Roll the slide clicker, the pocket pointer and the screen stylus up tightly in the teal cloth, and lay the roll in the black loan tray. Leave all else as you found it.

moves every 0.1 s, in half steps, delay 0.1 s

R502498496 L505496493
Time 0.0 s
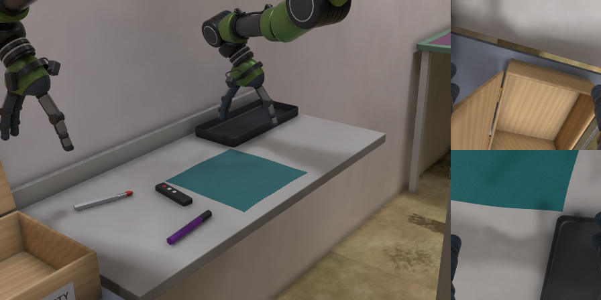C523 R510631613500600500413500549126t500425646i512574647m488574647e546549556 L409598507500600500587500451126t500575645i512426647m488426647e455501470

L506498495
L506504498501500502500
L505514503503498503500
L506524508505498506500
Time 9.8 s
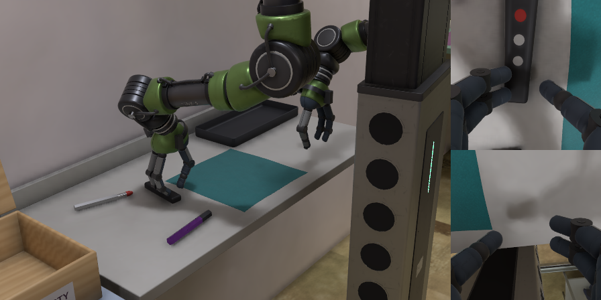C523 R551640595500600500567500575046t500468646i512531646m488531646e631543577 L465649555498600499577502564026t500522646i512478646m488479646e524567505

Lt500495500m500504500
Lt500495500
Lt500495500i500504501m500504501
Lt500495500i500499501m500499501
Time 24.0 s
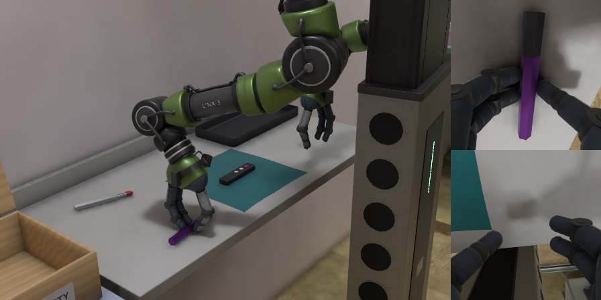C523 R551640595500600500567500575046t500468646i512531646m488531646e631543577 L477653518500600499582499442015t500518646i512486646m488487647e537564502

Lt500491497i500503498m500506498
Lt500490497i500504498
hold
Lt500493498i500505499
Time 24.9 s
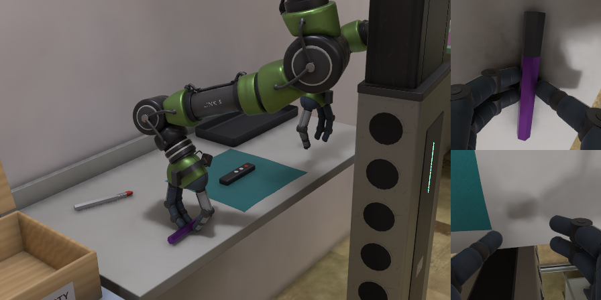C523 R551640595500600500567500575046t500468646i512531646m488531646e631543577 L477652518498600500582502442013t500517645i512487646m488487646e538564502

L539446551509502516500
L561462585512506511500
L577478608515508502500
L586488625514508495500
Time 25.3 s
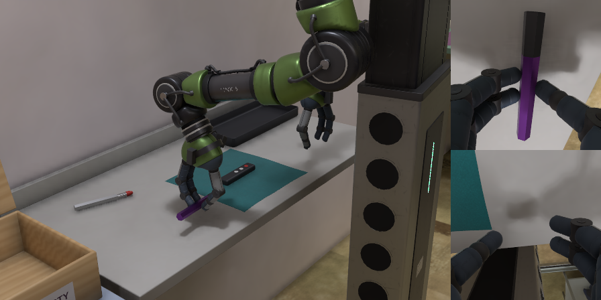C523 R551640595500600500567500575046t500468646i512531646m488531646e631543577 L483644528489599505580512441013t500517645i512487646m488487646e544561493

L589494630509508489500
L590494635505508487500
L593494635501508486500
L594494636499508487500
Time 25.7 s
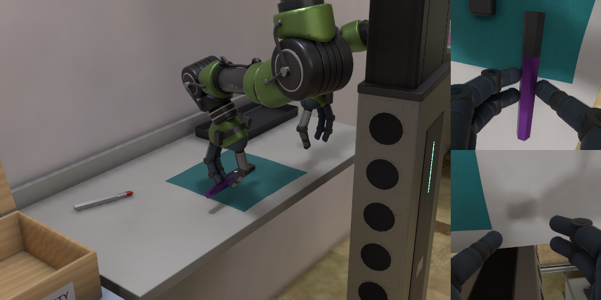C523 R551640595500600500567500575046t500468646i512531646m488531646e631543577 L498643549493599510578511438013t500517645i512487646m488487646e533562484

L590494629496508490500
L566496594496504493500
hold
hold
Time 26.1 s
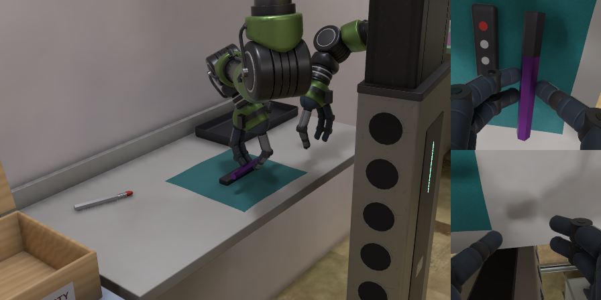C523 R551640595500600500567500575046t500468646i512531646m488531646e631543577 L511642568498600507576506435013t500517645i512487646m488487646e519566493

hold
hold
hold
L497526503493502498500
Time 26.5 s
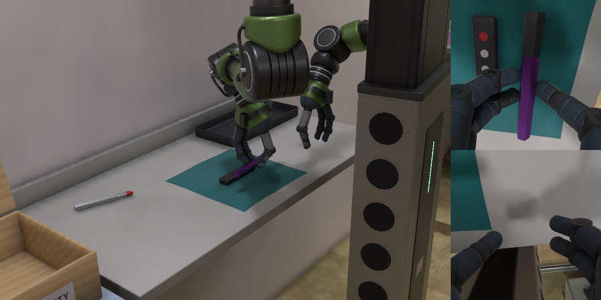C523 R551640595500600500567500575046t500468646i512531646m488531646e631543577 L512642569499600507576506435013t500517645i512487646m488487646e518566495

L497550506487502498500
L497556506487502498500
L499546501490502498500
L499534499
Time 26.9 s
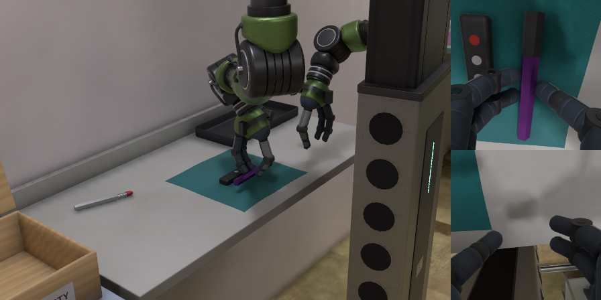C523 R551640595500600500567500575046t500468646i512531646m488531646e631543577 L512649570500600502575501434013t500517645i512487646m488487646e517567500

L500524500
L501516499i500506497m500506497
Lt500495499i500505498m500505498
Lt500498500i500501500m500502500
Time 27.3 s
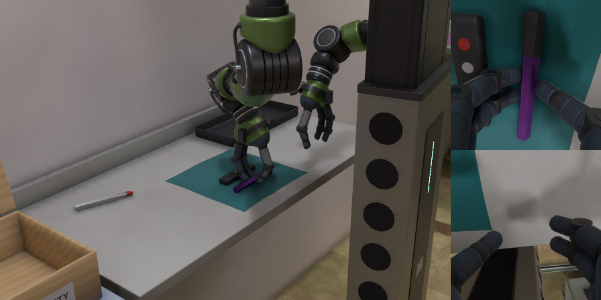C523 R551640595500600500567500575046t500468646i512531646m488531646e631543577 L512653570501600500575500434012t500517645i512487646m488488646e516567503

Lt500501500i500499501m500499501
L499500499t500502500i500498500m500498500
Lt500503500i500497500m500497500
Lm500497500
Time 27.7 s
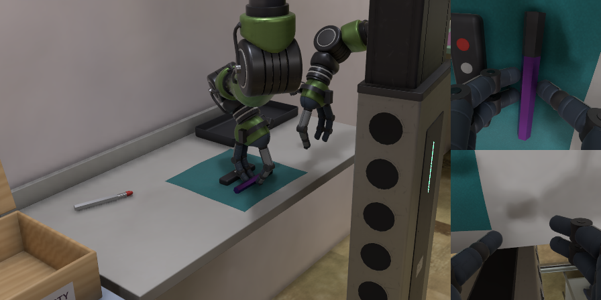C523 R551640595500600500567500575046t500468646i512531646m488531646e631543577 L512653570501600500575500434016t500519645i512486646m488486646e516567503

Li500497500m500497500
Lt500499500i500496500m500495500
L500500500t500499500i500496500m500495500
Lt500501500
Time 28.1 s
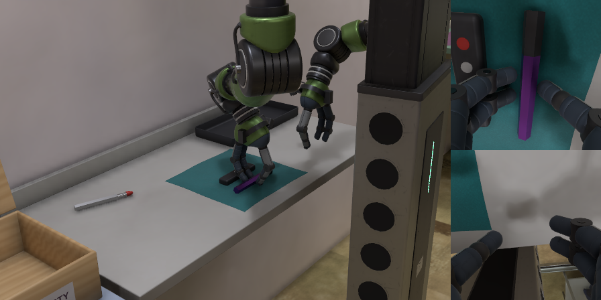C523 R551640595500600500567500575046t500468646i512531646m488531646e631543577 L511653570501600500575500434020t500520645i512482646m488483646e516567503

Lt500501500i500499500
hold
hold
L499476499m500499501
L493454498503500500500t500503500i500496500m500495501
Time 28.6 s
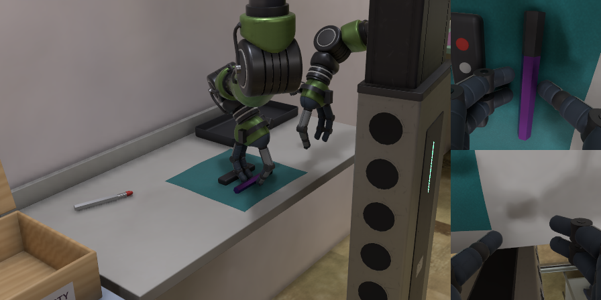C523 R551640595500600500567500575046t500468646i512531646m488531646e631543577 L512653570501600500575500434023t500520645i512481646m488480646e516567503

L462444491514504504500m500497500
L426452484522508507500t500503500
L386468476525514513500
L360482471520518517500
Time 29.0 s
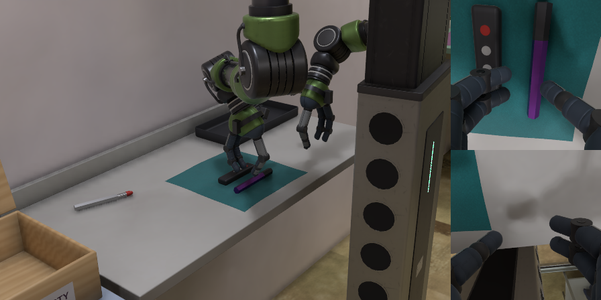C523 R551640595500600500567500575046t500468646i512531646m488531646e631543577 L506646569499600506574505433029t500523645i512477646m488477647e519566498

L346490467512518519500
L340494470503518521500
L339494471498518521500
L339496471495520521500
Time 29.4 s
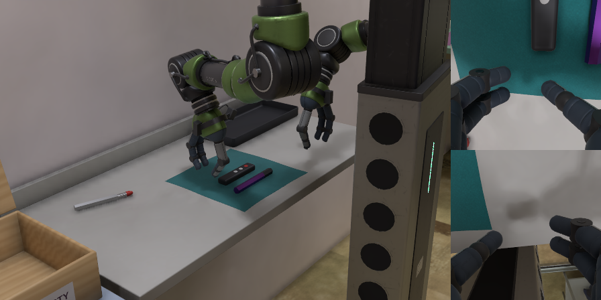C523 R551640595500600500567500575046t500468646i512531646m488531646e631543577 L482643564492598517566518427030t500524645i512477646m488477646e522566499

L336496471489520515500
L336496471487520509500
L333494471482520501500
L343494473480518493500
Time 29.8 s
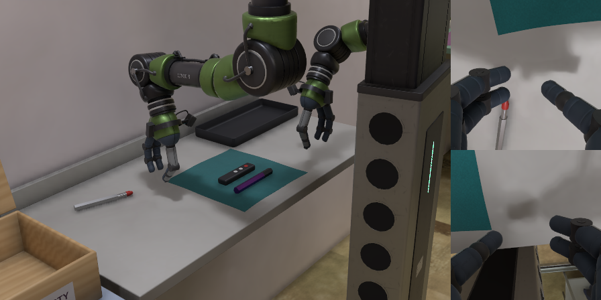C523 R551640595500600500567500575046t500468646i512531646m488531646e631543577 L455642560485598514555520419030t500524645i512477646m488477646e516567509

L386494479485512492500
L438496489490506495500
hold
hold
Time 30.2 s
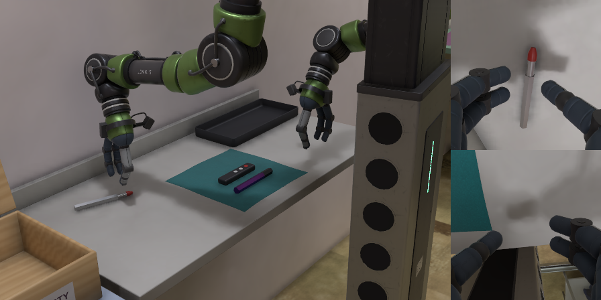C523 R551640595500600500567500575046t500468646i512531646m488531646e631543577 L434642556490599507549511413030t500524645i512477646m488477646e501566519

hold
hold
hold
L474520486495502491500
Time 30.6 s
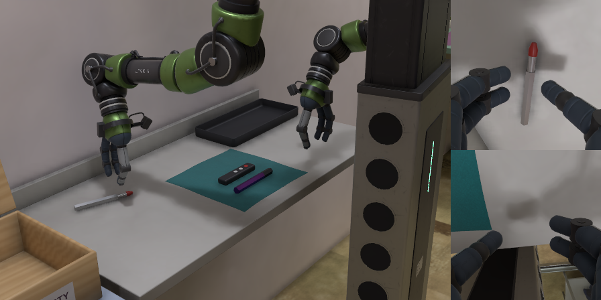C523 R551640595500600500567500575046t500468646i512531646m488531646e631543577 L434642555490599506549510413030t500524645i512477646m488477646e500566520

L452540474490502483500
L448550472490502483500
L460548477492500485500
L479542486
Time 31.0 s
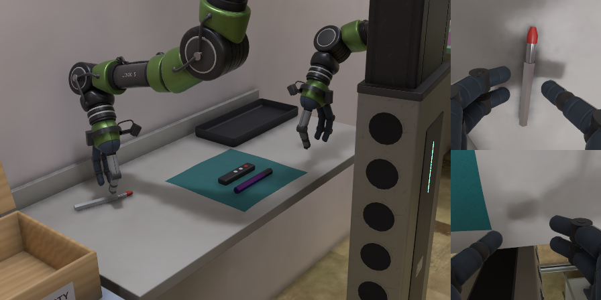C523 R551640595500600500567500575046t500468646i512531646m488531646e631543577 L428647552497600502548503413030t500524645i512477646m488477646e491563524

L493536493497500497500
L502524496
hold
hold
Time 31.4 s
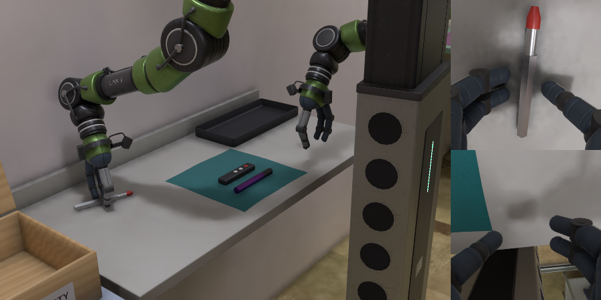C523 R551640595500600500567500575046t500468646i512531646m488531646e631543577 L425653551500600500548500413030t500524645i512477646m488477646e484560527

Lt500497500i500503500m500503500
Lt500496500i500504500m500504500
hold
L503504500t500496500i500504500m500504500
